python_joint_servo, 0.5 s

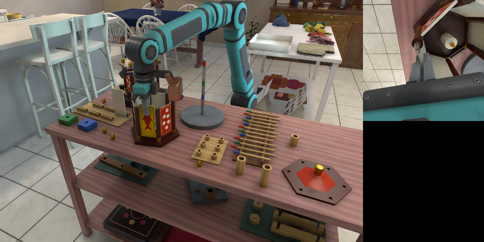R joints 18 21 78 0 80 -118, 834 -249 903, 0 0 -100, -98 -18 0, 3. Camera 1522 172 1336, -79 -33 -51, -38 93 0
arm.servo_j([0.311, 0.374, 1.362, -0.001, 1.400, -2.065])
arm.gripper.move(0.003)

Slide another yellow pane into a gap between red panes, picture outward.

arm.servo_j([0.311, 0.377, 1.382, -0.001, 1.377, -2.065])
arm.gripper.move(0.000)
